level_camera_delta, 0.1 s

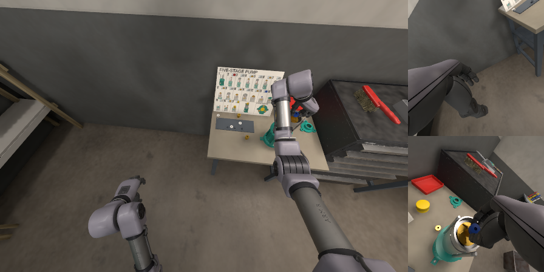R 457 534 426, 0 100 0, 100 0 -2, 18, tips 12 29 124, 22 63 125, 5 62 125, -12 43 55, -28 40 51. L -286 659 82, -6 100 -2, 12 -1 -99, 59, tips 15 -10 125, 24 -84 126, 5 -84 125, -14 -85 122, -36 -84 109. Base. Camera 1574, 0 87 49, 100 0 0

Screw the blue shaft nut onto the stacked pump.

R500501501499491500501t501500500i500501500m500501500r500500500l500499501 L501500500500500500501t500500500i500500500m500500500r500500500l500500500 B500500500
